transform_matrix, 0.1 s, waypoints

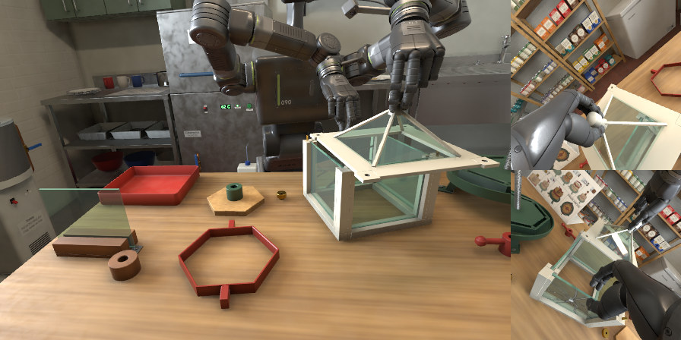R 431 65 180, 8 1 -100, 99 13 8, 22, tips 15 28 124, 24 65 126, 6 65 125, -10 40 66, -21 39 60. L 649 78 284, 6 -2 -100, -95 29 -7, 8, tips 16 -34 124, 25 -59 125, 6 -55 123, -11 -43 56, -22 -42 51. Base. Camera 1163 -196 399, -92 3 -39, 6 100 -7
right matrix: -0.134 0.987 0.083 0.431 0.991 0.133 0.011 0.065 0.000 0.084 -0.996 0.180; gripper: 0.022; thumb: 0.015 0.028 0.124; index: 0.024 0.065 0.126; middle: 0.006 0.065 0.125; ring: -0.010 0.040 0.066; little: -0.021 0.039 0.060
left matrix: -0.293 -0.954 0.064 0.649 -0.956 0.292 -0.023 0.078 0.003 -0.068 -0.998 0.284; gripper: 0.008; thumb: 0.016 -0.034 0.124; index: 0.025 -0.059 0.125; middle: 0.006 -0.055 0.123; ring: -0.011 -0.043 0.056; little: -0.022 -0.042 0.051
base: 0.000 0.000 0.000

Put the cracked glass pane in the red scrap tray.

right matrix: -0.136 0.988 0.079 0.431 0.991 0.135 0.010 0.064 0.000 0.080 -0.997 0.145; middle: 0.006 0.066 0.125
left matrix: -0.304 -0.951 0.063 0.649 -0.953 0.303 -0.020 0.079 0.000 -0.067 -0.998 0.288; gripper: 0.000; thumb: 0.018 -0.051 0.118; index: 0.022 -0.047 0.121; middle: 0.006 -0.049 0.120; little: -0.022 -0.041 0.051
